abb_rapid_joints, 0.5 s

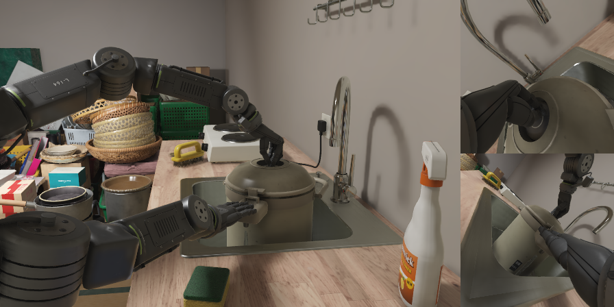R joints 73 -19 -97 50 -131 17 -148, 525 327 21, 22 40 -89, 42 78 46, 25, tips 46 87 63, 22 120 81, 3 129 85, -15 122 82, -33 104 71. L joints -58 132 24 55 130 -35 4, 635 528 129, 1 0 -100, -97 -26 -1, 0, tips 11 -40 102, 18 -37 104, 3 -40 103, -10 -42 102, -23 -44 92. Torso joints 730. Camera 559 -458 414, -3 97 -25, 100 3 0
T_ROB_R: MoveAbsJ [73.3,-18.5,-97.1,50.5,-130.7,17.0,-147.7], vmax, fine, tool0;
T_ROB_R: g_MoveTo 25.1;
T_ROB_R: Set_thumb [46.4,87.2,63.0];
T_ROB_R: Set_index [22.1,120.5,81.4];
T_ROB_R: Set_middle [3.1,129.3,85.5];
T_ROB_R: Set_ring [-15.2,122.1,81.7];
T_ROB_R: Set_little [-33.3,103.7,71.1];
T_ROB_L: MoveAbsJ [-57.6,131.5,23.9,55.1,129.6,-35.0,4.1], vmax, fine, tool0;
T_ROB_L: g_MoveTo 0.0;
T_ROB_L: Set_thumb [11.2,-40.1,101.7];
T_ROB_L: Set_index [18.3,-37.4,103.8];
T_ROB_L: Set_middle [2.9,-40.2,103.3];
T_ROB_L: Set_ring [-10.5,-42.2,102.4];
T_ROB_L: Set_little [-23.2,-44.1,92.0];
Set_torso [730.3];

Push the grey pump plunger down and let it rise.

T_ROB_R: MoveAbsJ [74.0,-19.0,-98.3,49.8,-128.1,17.2,-148.6], vmax, fine, tool0;
T_ROB_R: g_MoveTo 10.2;
T_ROB_R: Set_thumb [46.5,87.4,63.2];
T_ROB_R: Set_index [21.4,113.4,87.5];
T_ROB_R: Set_middle [3.2,120.7,93.7];
T_ROB_R: Set_ring [-14.9,119.5,84.2];
T_ROB_R: Set_little [-33.3,104.5,70.8];
T_ROB_L: MoveAbsJ [-55.7,131.8,24.6,53.6,129.7,-39.0,3.2], vmax, fine, tool0;
T_ROB_L: Set_thumb [13.8,-54.0,95.2];
T_ROB_L: Set_index [17.4,-31.5,101.1];
T_ROB_L: Set_middle [3.1,-36.9,102.5];
T_ROB_L: Set_ring [-10.5,-41.8,102.4];
T_ROB_L: Set_little [-23.2,-44.9,92.0];
Set_torso [729.0];
